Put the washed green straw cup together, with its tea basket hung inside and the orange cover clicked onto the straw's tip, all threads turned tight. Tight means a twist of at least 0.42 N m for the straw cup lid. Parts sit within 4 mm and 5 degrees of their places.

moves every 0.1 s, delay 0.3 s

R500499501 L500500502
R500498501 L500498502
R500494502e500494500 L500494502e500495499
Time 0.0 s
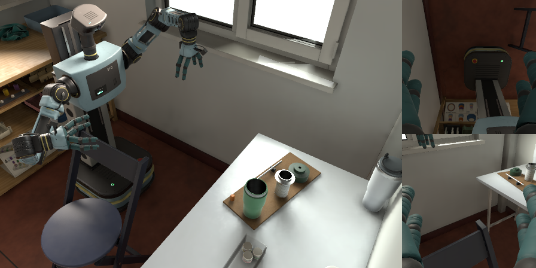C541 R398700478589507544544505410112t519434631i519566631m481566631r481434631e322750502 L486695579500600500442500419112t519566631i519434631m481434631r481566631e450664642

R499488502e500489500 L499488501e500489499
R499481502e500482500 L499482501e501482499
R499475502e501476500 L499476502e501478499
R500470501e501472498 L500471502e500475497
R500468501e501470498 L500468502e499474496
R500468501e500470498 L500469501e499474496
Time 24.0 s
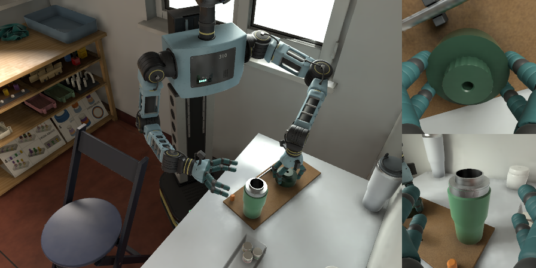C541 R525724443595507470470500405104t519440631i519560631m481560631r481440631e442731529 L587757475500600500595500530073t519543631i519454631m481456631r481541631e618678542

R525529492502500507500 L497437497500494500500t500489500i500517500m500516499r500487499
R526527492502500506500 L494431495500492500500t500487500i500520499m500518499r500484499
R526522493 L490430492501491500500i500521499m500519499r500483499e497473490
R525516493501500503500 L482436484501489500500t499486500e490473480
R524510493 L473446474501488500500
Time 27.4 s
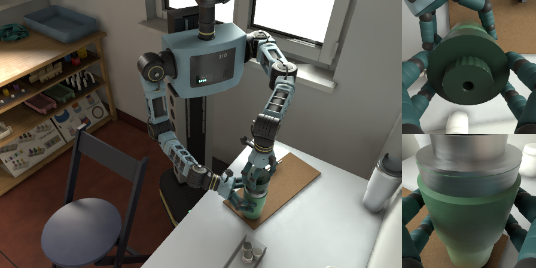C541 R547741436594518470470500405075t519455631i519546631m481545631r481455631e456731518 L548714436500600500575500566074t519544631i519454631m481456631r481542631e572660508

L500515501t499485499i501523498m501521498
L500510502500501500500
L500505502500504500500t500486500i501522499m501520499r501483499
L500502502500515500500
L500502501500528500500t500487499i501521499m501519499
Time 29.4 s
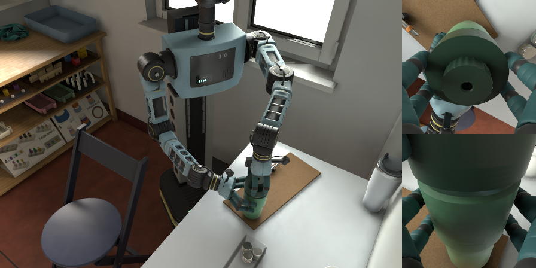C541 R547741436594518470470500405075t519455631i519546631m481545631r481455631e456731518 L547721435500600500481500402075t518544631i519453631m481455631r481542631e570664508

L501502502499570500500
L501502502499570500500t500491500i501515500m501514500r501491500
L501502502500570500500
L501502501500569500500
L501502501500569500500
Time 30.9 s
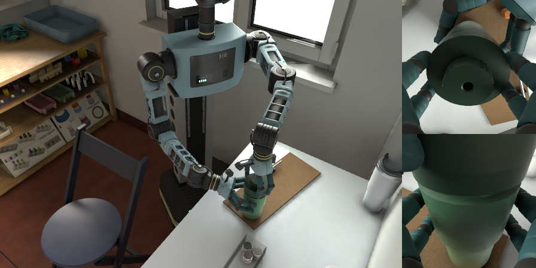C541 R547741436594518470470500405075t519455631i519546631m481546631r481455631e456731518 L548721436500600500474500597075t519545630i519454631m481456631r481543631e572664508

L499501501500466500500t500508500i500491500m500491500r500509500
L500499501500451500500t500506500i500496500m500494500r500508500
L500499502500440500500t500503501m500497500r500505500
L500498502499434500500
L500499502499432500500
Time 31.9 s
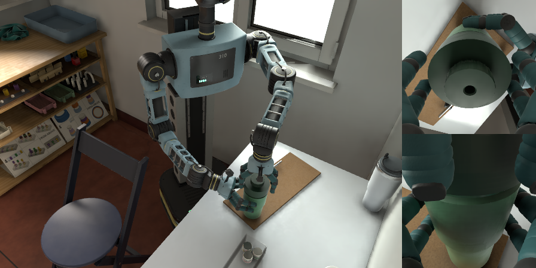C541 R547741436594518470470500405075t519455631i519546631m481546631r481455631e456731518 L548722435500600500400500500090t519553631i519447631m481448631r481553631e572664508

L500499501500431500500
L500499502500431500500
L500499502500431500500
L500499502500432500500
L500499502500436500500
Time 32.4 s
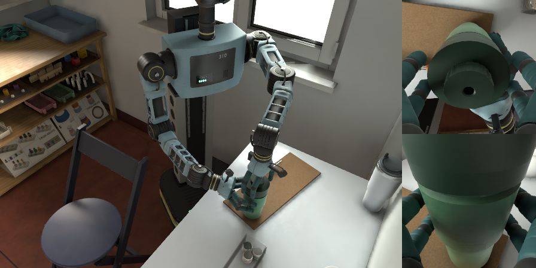C541 R547741436594518470470500405075t519455631i519546631m481546631r481455631e456731518 L547722435500600500448500414090t519553631i519447631m481448631r481553631e571664508

L500499502500442500500
L500499502500457500500
L500500502500472500500t500494500i500506500m500505500r500494500
L500500502500486500500t500497501i500506501m500505501r500495501
Lt500485500i500523500m500523500r500477500
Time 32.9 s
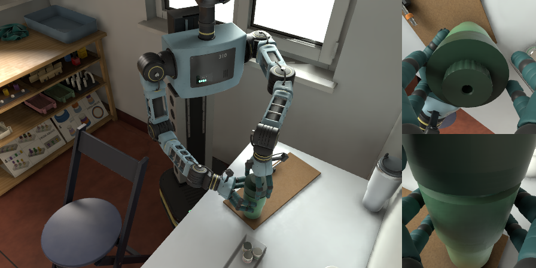C541 R547741436594518470470500405075t519455631i519546631m481546631r481455631e456731518 L547722435500600500535500406090t519553631i519447631m481448631r481553631e571664508

Lt500496500i500505500m500504500r500496500
Lt500497499i500497499m500497499r500497499
Lt500492500i500515499m500514499r500485499
Lt500478498i500537494m500536494r500465494
Lt500470494i500550486m500550486r500454487
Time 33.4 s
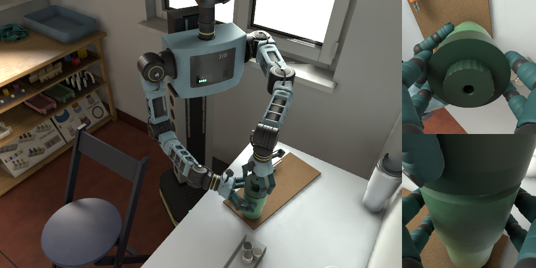C541 R547741436594518470470500405075t519455631i519546631m481546631r481455631e456731518 L547722435500600500546500411076t519545631i519453631m481453631r481544631e571664508

Lt499476496i500541491m500540491r500461491
Lt499482498i500533495m500532495r500469495
Lt499488499i500525497m500524497r500477497
Lt499492500i500519499m500518499r500483499
Lt499494500i500515499m500514499r500487499
Lt499495501i500512500m500511500r500489500
Lt500494500
L500499502500504499500t500492500i500516499m500515499r500485499
L500499502500512500500t500488499i500521498m500520498r500480498
L500499502500527500500i500523498m500522498r500478498
L500499502500544500500i500522498m500521498r500479498
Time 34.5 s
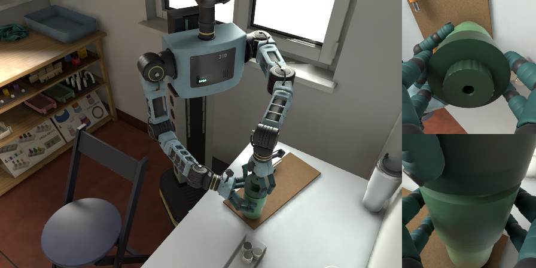C541 R547741436594518470470500405075t519455631i519546631m481546631r481455631e456731518 L547722435500600500545500411072t519544631i519455631m481456631r481543631e571664508

L500499502500557500500t499490500i500519499m500518499r500482499
L500499502499564500500t499492500i500517499m500516499r500484499
L500499501499568500500t499493500i500515499m500514499r500486499
L501499501499569500500i500514500m500513500
L501499501500570500500
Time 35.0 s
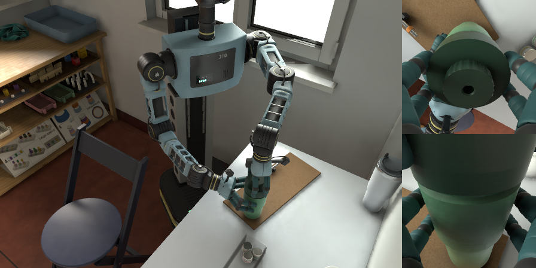C541 R547741436594518470470500405075t519455631i519546631m481546631r481455631e456731518 L547722435500600500484500401072t519543631i519456631m481456631r481543631e571664508

L500500502500570500500i500515500m500514500
L500500502500570500500i500516499m500515499
L500500502499570500500
L501500501499569500500
L501500501500569500500
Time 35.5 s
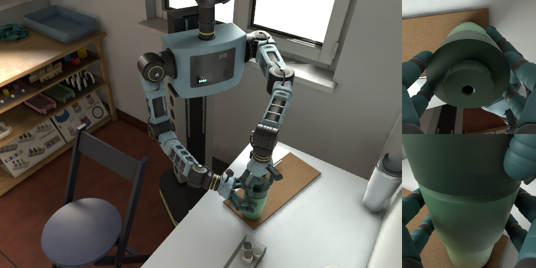C541 R547741436594518470470500405075t519455631i519546631m481546631r481455631e456731518 L547722435500600500407500463072t519543631i519455631m481455631r481543631e571664508

L501500501500568500500
L500500502500565500500
L500499502500557500500
L500499502500546500500
L500499501500533500500
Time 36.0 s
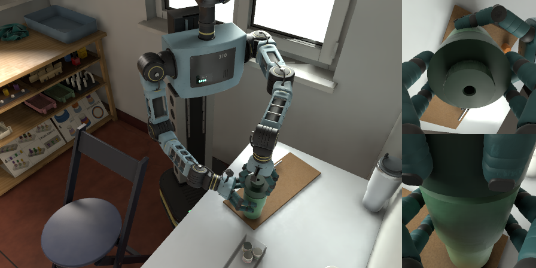C541 R547741436594518470470500405075t519455631i519546631m481546631r481455631e456731518 L547722435500600500419500559072t519544631i519456631m481456631r481544631e571664508

L500499501500522500500
L500499502500514500500i500514500m500512500r500484500
hold
hold
hold
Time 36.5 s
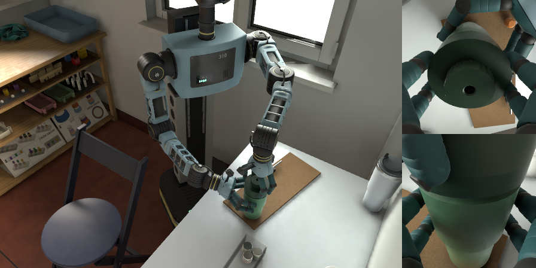C541 R547741436593518468468500405075t519455631i519546631m481545631r481456631e456731519 L547722435500600500455500589072t519544631i519456631m481457631r481545631e571664508

Lt499491500i500515499m500513500r500482499
Lt499490500i500516499m500514500
Rt500514500i501477499m501478499r501521499 Lt499493500i500512500m500511500r500486500
Rt500505500i500492500m500493500r500507500 Lt500498500i500504500m500504500r500495500
R499498502t500499500i500501500m500501500r500499500 L500499502500502500500t500501500i500499500m500499500r500501500
R497498503t500497500i500503500m500503500r500497500 L500497502500501500500t500503500i500497500m500496500r500503500
R493496504t500495500i500504500m500505500r500495500 L500493502500500500500t500505500i500495500m500494500r500505500
R482493507t500484500i500515500m500516500r500484500 L500483502499499500500t499509500i500490500m500489500r500510500
R470490510501499499500t500498501i500497501m500502500r500504500 L502472503498498500500t499508500i500492500m500492500
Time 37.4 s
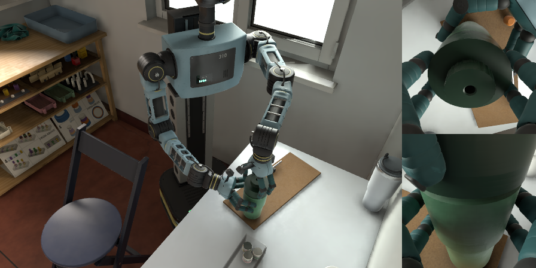C541 R547741436593518469468500405079t519453631i519548631m481547631r481454631e456731519 L547722435500600500456500590075t520546631i519455631m481456631r481546631e571664508

R462489514505499499500t500511500i500489500m500502500r500509500 L507460508495498500500t499504500r500504500
R459489517513499499500t500511499i500490499m500502499r500509499 L514452515490498500500
R466492518528498499500t500509499i500491499m500504499r500509499e479499507 L525447524483497502500
R476496519543497498500t500511499i500490499r500510499 L533446531478496505500
R484500519555498500500t500512500i500488500r500511500 L538447536474496510500
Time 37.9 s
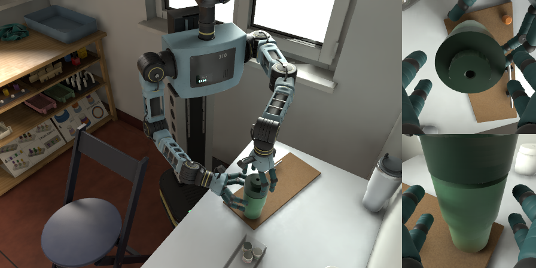C541 R536738439594518471470503405079t519452632i519548632m481554632r481454632e447731524 L548712436501600497455503589092t519555631i519446631m481446631r481555631e579658510

R488503518561500503500t500512500i500488500m500501500r500512500e496498485 L539451537473496516500
R489504518564503507500t500512500i500488500r500512500e499498483 L537458536472496526500
R490504518564506510500t500512500i500488500r500512500e501498482 L535466533473497535500
R494503519562508514500t500510500i500488500r500511500e504498481 L533473531479499545500
R500503519561510517500t500511497i500482495m500475502r500519495e509498480 L531478527485502550500
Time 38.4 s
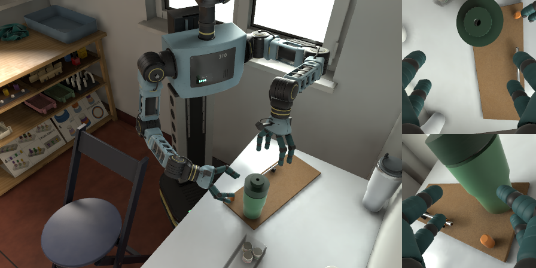C541 R527737448594531490471564428050t519468631i519534631m481559631r481467631e443730521 L562690448489592462448527581092t519554631i519446631m481446631r481554631e614654534

R513502521559513521500t500503500i500496500m500494500r500504500e518498479 L527482520492503545500
R526502523557515524500i500499500m500490499e528498479 L521487512496504535500
R537502525554517527500i500504502m500493499e537497480 L512492506499503522500
R542503525549519528500i500502501m500490499e543495483
R541509524540517526500m500489500e540495489
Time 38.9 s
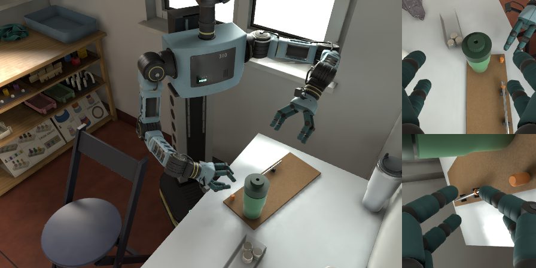C541 R528739456586549515449586508020t519481630i519518630m481547632r481484630e447730514 L574679458442558443435509576092t519554631i519446631m481446631r481554631e627667561

R537516521530515521500m500489500e534495495
R528519516518510514500m500488500e524497499
R519517511510506508500m500488500
R510511506m500488500
Rt500510497i500485495m500486497r500515495
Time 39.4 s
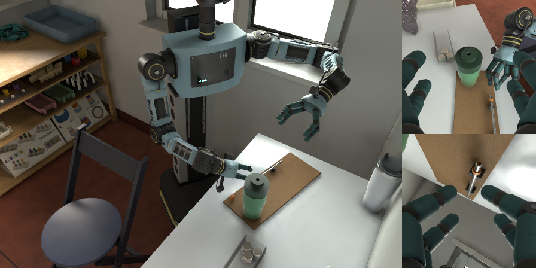C541 R544744466571563531436540565024t519480631i519521631m481535631r481480631e463728510 L576678459433549444436500577092t519554631i519446631m481446631r481554631e627669563

Rt500499500i500500501m500494500r500499500
R499500501i500502500m500498500
Ri500507502r500493502
Rt500498501
hold
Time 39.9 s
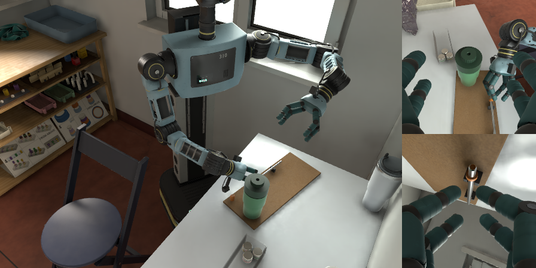C541 R548748468569564533436533569015t519483630i519515630m481519630r481485630e464728510 L576678459433549444436500577092t519554631i519446631m481446631r481554631e627669563

hold
R498500500 L497500500
L496500500
R498500500
hold
hold
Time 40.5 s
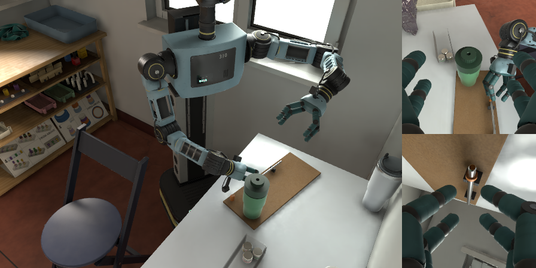C541 R548748468569564532436534569025t519479631i519520631m481520631r481480631e464728510 L576678459433549444436500577092t519554631i519446631m481446631r481554631e627669563

R500503501500501500500
R503506502
R506511504500502500500
R507514505500502500500
R507514505500502500500
R506511504t500506500i500495500m500495500r500506500
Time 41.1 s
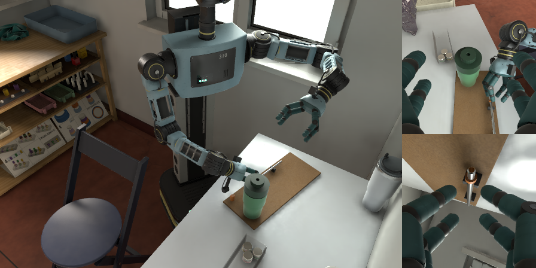C541 R549749468569564532437533570025t519479631i519520631m481520631r481480631e464728511 L575678459433549444436500577092t519554631i519446631m481446631r481554631e627669563

R504507503
Rt500506500i500495500
Rt500506500i500495500m500495500r500506500
Ri500495500m500495500r500505500
Rt500501500i500495500
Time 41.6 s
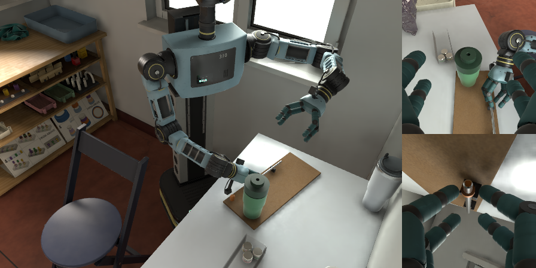C541 R552754470570564531438533571016t519484631i519517631m481517631r481484631e465728512 L575678459433549444436500577092t519554631i519446631m481446631r481554631e627669563

Rt500507497i500492497m500493497r500507497
Rt500516492i500478489m500481490r500520489
Rt500522489i500471483m500474485r500527484
R499498501t500518491i500476486m500483490r500518489
R498493501t500516493i500477488m500485492r500516491
